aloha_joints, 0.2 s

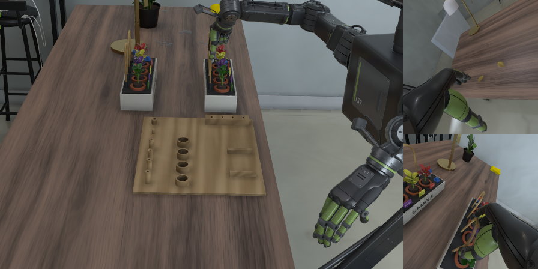R joints 112 97 -105 95 50 -93 101, 343 -677 199, 18 -3 -98, -21 -98 -1, 46, tips 15 5 124, 15 87 125, 6 45 62, -10 43 56, -22 42 51. L joints 45 107 -34 128 80 -66 48, 367 421 259, 1 0 -100, -96 -26 -1, 96, tips 15 12 123, 21 -106 124, 4 -106 125, -13 -107 122, -28 -104 102. Torso joints 358. Base. Camera 899 1297 1008, -23 -84 -49, -97 24 3
[0.793, 1.867, -0.595, 2.233, 1.403, -1.146, 0.837, 1.00, 0.015, 0.012, 0.123, 0.021, -0.106, 0.124, 0.004, -0.106, 0.125, -0.013, -0.107, 0.122, -0.028, -0.104, 0.102, 1.947, 1.687, -1.827, 1.657, 0.874, -1.629, 1.756, 0.48, 0.015, 0.005, 0.124, 0.015, 0.087, 0.125, 0.006, 0.045, 0.062, -0.010, 0.043, 0.056, -0.022, 0.042, 0.051, 0.358, 0.000, 0.000, 0.000]

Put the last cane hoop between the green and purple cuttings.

[0.793, 1.867, -0.595, 2.233, 1.403, -1.146, 0.837, 1.00, 0.015, 0.012, 0.123, 0.021, -0.106, 0.124, 0.004, -0.106, 0.125, -0.013, -0.107, 0.122, -0.028, -0.104, 0.102, 1.935, 1.673, -1.838, 1.644, 0.878, -1.627, 1.772, 0.32, 0.015, 0.017, 0.124, 0.016, 0.075, 0.125, 0.006, 0.045, 0.062, -0.010, 0.043, 0.056, -0.021, 0.041, 0.051, 0.358, 0.000, 0.000, 0.000]
